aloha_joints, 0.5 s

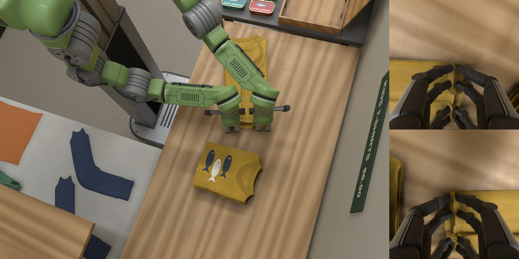R joints -8 -17 51 61 39 -116 -63, 461 -145 816, 0 0 -100, -34 94 0, 7, tips 19 -13 144, 18 10 143, -18 12 144, -18 -11 144. L joints -32 55 -6 27 153 91 -65, 568 -108 815, 0 0 -100, 34 -94 0, 5, tips 18 11 145, 18 -9 144, -18 -12 144, -18 10 144. Torso joints 770. Base. Camera 657 -511 2052, -25 23 -94, 93 33 -17
[-0.557, 0.952, -0.098, 0.475, 2.677, 1.584, -1.136, 0.04, 0.018, 0.011, 0.145, 0.018, -0.009, 0.144, -0.018, -0.012, 0.144, -0.018, 0.010, 0.144, -0.138, -0.293, 0.883, 1.071, 0.680, -2.033, -1.104, 0.06, 0.019, -0.013, 0.144, 0.018, 0.010, 0.143, -0.018, 0.012, 0.144, -0.018, -0.011, 0.144, 0.770, 0.000, 0.000, 0.000]

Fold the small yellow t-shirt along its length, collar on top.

[-0.557, 0.972, -0.118, 0.451, 2.687, 1.557, -1.125, 0.18, 0.018, 0.019, 0.146, 0.018, -0.020, 0.147, -0.018, -0.020, 0.147, -0.018, 0.020, 0.147, -0.136, -0.286, 0.875, 1.064, 0.676, -2.027, -1.109, 0.18, 0.019, -0.019, 0.147, 0.018, 0.019, 0.147, -0.018, 0.019, 0.147, -0.018, -0.019, 0.147, 0.770, 0.000, 0.000, 0.000]
